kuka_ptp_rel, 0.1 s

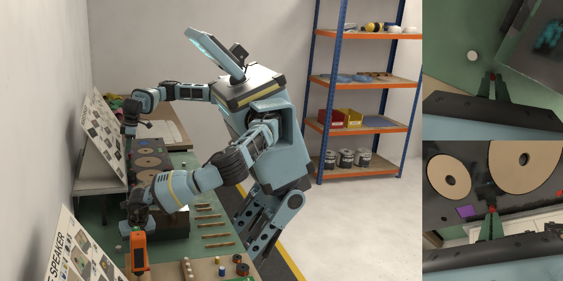R joints 112 38 -91 95 81 -83 58, 558 -194 164, 14 0 -99, 0 100 0, 3. L joints 107 54 -110 75 106 -55 119, 560 383 25, 8 -24 -97, -97 -26 -2, 12. Torso joints 426. Base. Camera 592 1536 835, -23 -91 -34, -97 23 3

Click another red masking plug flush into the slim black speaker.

R: GRIP(0.5)
L: GRIP(0.0)
